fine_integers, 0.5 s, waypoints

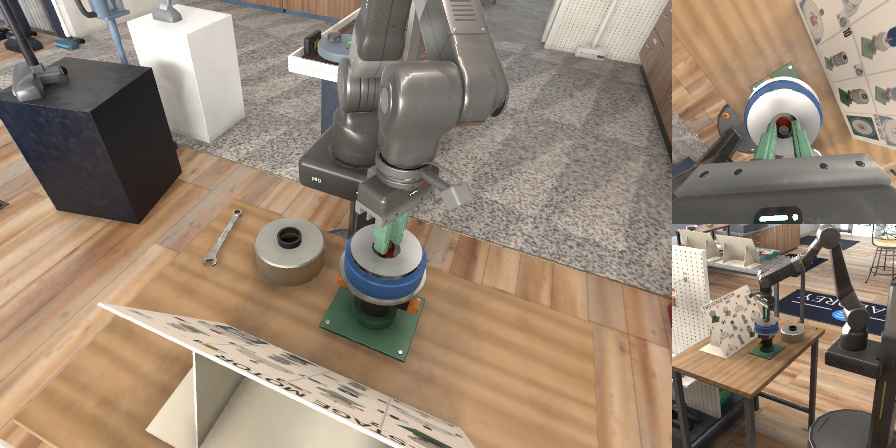R 480 208 200, 0 0 -100, 92 -40 0, 21. Base. Camera 884 291 614, -67 -28 -69, -42 91 4
47982,20769,19975,26298,17183,56,2079,0,0,0

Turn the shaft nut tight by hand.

47994,20787,19983,12501,28758,-34,2079,1,15,-1
